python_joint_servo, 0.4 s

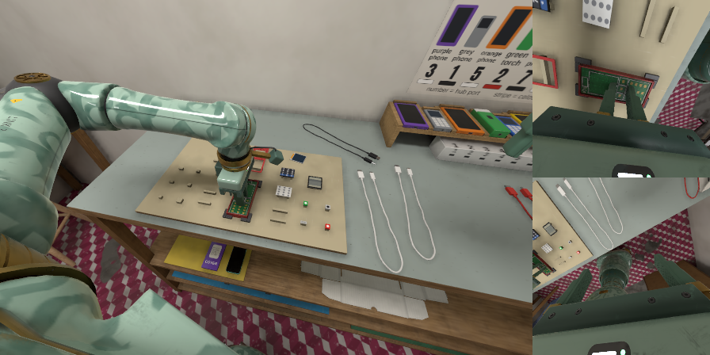R joints 143 38 -105 97 -98 121 -165, 469 -190 297, 0 0 -100, 0 -100 0, 110. L joints 101 58 -99 125 115 -98 23, 419 240 31, 1 -1 -100, -96 -27 -1, 19. Torso joints 255. Base. Head 28 47. Camera 170 37 440, 60 32 -73, 47 -88 0
right.servo_j([2.489, 0.664, -1.840, 1.685, -1.716, 2.106, -2.880])
right.gripper.move(0.110)
left.servo_j([1.769, 1.018, -1.732, 2.174, 2.001, -1.716, 0.394])
left.gripper.move(0.019)
torso.move(0.255)
base.move(0.000, 0.000, 0.000)
head.move(0.489, 0.819)

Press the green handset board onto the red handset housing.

right.servo_j([2.492, 0.664, -1.840, 1.685, -1.716, 2.109, -2.881])
left.servo_j([1.775, 1.020, -1.732, 2.180, 2.006, -1.720, 0.401])
left.gripper.move(0.021)
head.move(0.488, 0.818)
